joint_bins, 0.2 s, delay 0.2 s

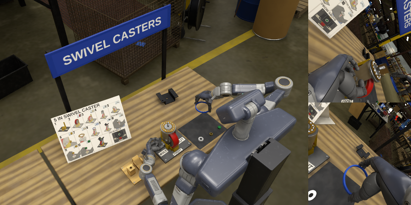R joints 78 98 -91 122 70 -56 47, 439 -257 198, 1 0 -100, 99 11 1, 90, tips 15 -5 124, 24 100 126, 6 99 125, -10 42 56, -22 41 51. L joints 98 34 -110 101 110 -40 20, 439 85 136, -1 -100 0, -96 1 27, 16, tips 17 -25 106, 17 -69 108, 6 -44 74, -10 -40 66, -21 -39 60. Torso joints 572. Base. Camera -301 733 1472, 54 -44 -72, -63 -77 -1

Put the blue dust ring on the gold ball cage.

90 122 139 123 121 103 146 199 128 128 128 128 128 128 128 128 128 128 128 128 128 128 128 128 128 128 128 128 128 128 42 128 128 128 128 128 128 128 128 128 128 128 128 128 128 128 128 128 128 128
